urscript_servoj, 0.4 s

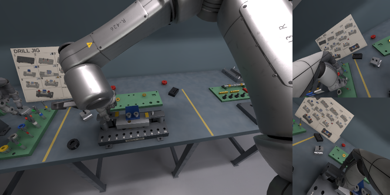R joints 124 28 -94 112 -99 72 -66, 451 96 117, -1 2 -100, 100 0 -1, 12, tips 15 31 134, 16 70 135, 7 48 68, -11 46 60. L joints 103 109 -84 127 -95 72 -125, 462 381 192, 0 0 -100, -97 -23 0, 6, tips 16 -34 134, 17 -67 135, 7 -47 80, -11 -43 71. Torso joints 618. Base. Head -9 41. Camera 137 -10 464, 74 -12 -66, -16 -99 0
servoj([2.1729, 0.4850, -1.6477, 1.9606, -1.7220, 1.2622, -1.1552]) # right
rq_move(226) # right
set_thumb([0.015, 0.031, 0.134]) # right
set_index([0.016, 0.070, 0.135]) # right
set_middle([0.007, 0.048, 0.068]) # right
set_ring([-0.011, 0.046, 0.060]) # right
servoj([1.7965, 1.9107, -1.4735, 2.2145, -1.6621, 1.2530, -2.1763]) # left
rq_move(239) # left
set_thumb([0.016, -0.034, 0.134]) # left
set_index([0.017, -0.067, 0.135]) # left
set_middle([0.007, -0.047, 0.080]) # left
set_ring([-0.011, -0.043, 0.071]) # left
set_torso([0.618])
set_base([0.000, 0.000, 0.0000])
set_head([-0.1570, 0.7156])

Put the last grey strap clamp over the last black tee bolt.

servoj([2.1612, 0.4710, -1.6561, 1.9636, -1.7415, 1.2592, -1.1356]) # right
rq_move(255) # right
set_thumb([0.016, 0.050, 0.128]) # right
set_index([0.019, 0.051, 0.129]) # right
set_index([0.016, -0.067, 0.135]) # left
set_base([0.000, 0.000, 0.0001])
set_head([-0.1541, 0.7151])
